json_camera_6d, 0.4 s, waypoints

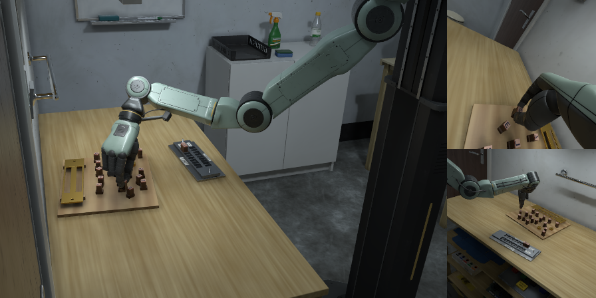R -284 87 1390, -9 92 37, -30 33 -89, 1, tips 20 42 148, 22 72 150, 8 53 82, -13 48 73. Base. Camera 774, 4 -90 -43
{"arm": {"position": [-0.284, 0.087, 1.390], "rotation": [0.949, 0.193, -0.250, -0.303, 0.332, -0.894], "gripper": 0.001, "thumb": [0.020, 0.042, 0.148], "index": [0.022, 0.072, 0.150], "middle": [0.008, 0.053, 0.082], "ring": [-0.013, 0.048, 0.073]}, "base": [0.000, 0.000, 0.000]}

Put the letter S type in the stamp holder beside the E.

{"arm": {"position": [-0.234, 0.038, 1.469], "rotation": [0.839, 0.311, -0.447, -0.526, 0.251, -0.812], "gripper": 0.000, "thumb": [0.021, 0.050, 0.146], "index": [0.022, 0.065, 0.148], "middle": [0.008, 0.053, 0.077], "ring": [-0.013, 0.050, 0.069]}, "base": [0.000, 0.000, 0.000]}
